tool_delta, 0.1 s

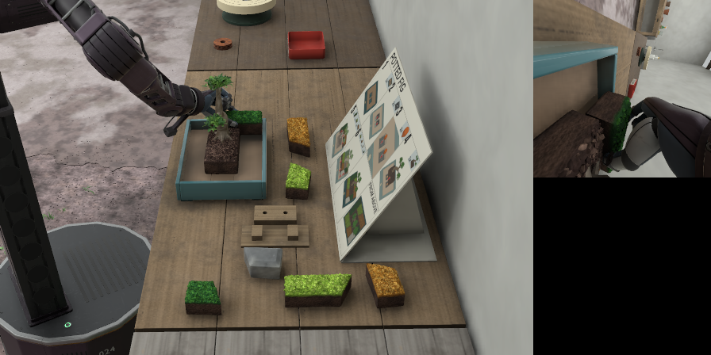R -98 874 1437, 84 55 1, -1 0 100, 31, tips 13 9 104, 14 67 105, 6 37 53, -9 36 47, -18 35 42. Base. Camera 957, -1 59 80, 100 2 0

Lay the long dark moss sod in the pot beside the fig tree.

R500500499500500500485t499512499i501488498m500500500r500500500l500500500 B500500500
